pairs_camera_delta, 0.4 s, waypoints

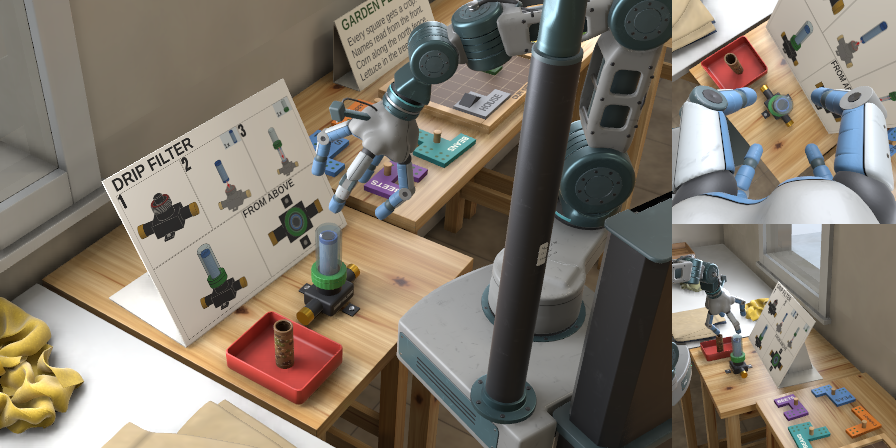R 25 -56 1498, -43 72 54, 37 -41 83, 100, tips 0 -60 157, 59 0 157, 0 59 157, -59 0 158. Base. Camera 1099, 0 -80 -61

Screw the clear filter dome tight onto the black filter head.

position x=+3 y=-3 z=-2 rotation rx=+1.1 ry=-3.5 rz=+0.6 grip=+1 index index_x=+1 index_y=+0 index_z=+0 middle middle_x=+0 middle_y=+0 middle_z=+0 ring ring_x=+0 ring_y=+0 ring_z=+0 | base forward=+0 left=+0 turn_left=+0.0
